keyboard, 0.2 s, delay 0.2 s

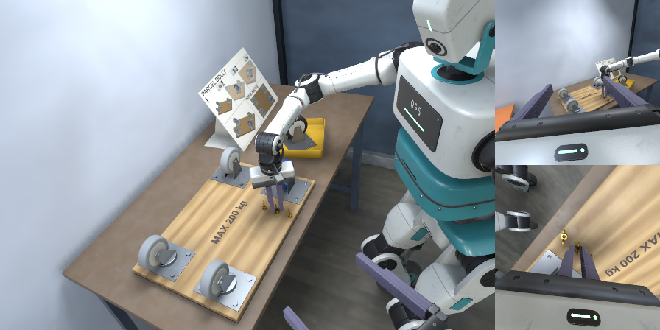R -34 871 812, 0 100 0, -99 0 -10, 16. L 47 492 286, -54 7 84, 84 -3 55, 128. Base. Camera 919, -10 64 76, 99 15 0

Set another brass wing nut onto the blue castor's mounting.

R> x16
